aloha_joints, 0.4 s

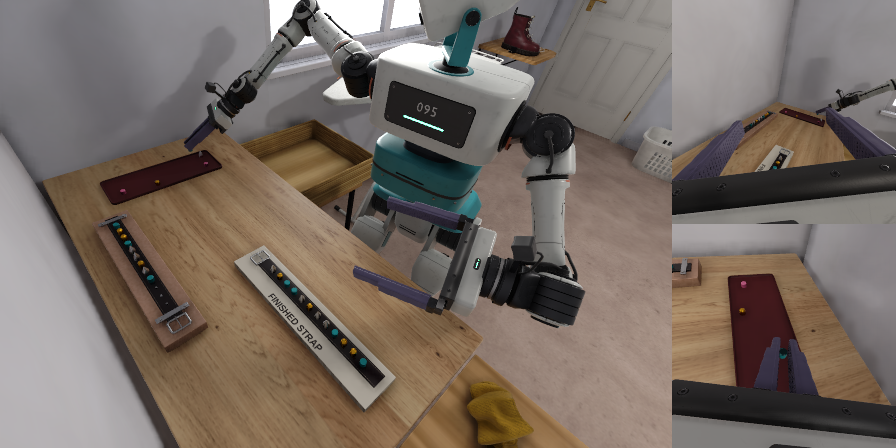R joints 58 119 -99 109 10 -14 -83, 320 -702 76, 65 -41 -64, -54 -84 0, 13. L joints 32 28 -3 102 -72 78 -28, 489 98 303, 16 -98 -7, -93 -17 33, 128. Torso joints 279. Base. Camera 862 252 692, -62 -39 -68, -60 80 8
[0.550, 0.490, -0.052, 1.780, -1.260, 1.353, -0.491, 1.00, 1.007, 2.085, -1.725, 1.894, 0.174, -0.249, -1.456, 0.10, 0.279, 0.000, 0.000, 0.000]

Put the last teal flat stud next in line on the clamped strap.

[0.551, 0.491, -0.052, 1.779, -1.259, 1.354, -0.491, 1.00, 0.727, 1.970, -1.334, 2.004, 0.376, -0.427, -1.556, 0.00, 0.278, 0.000, 0.000, 0.000]
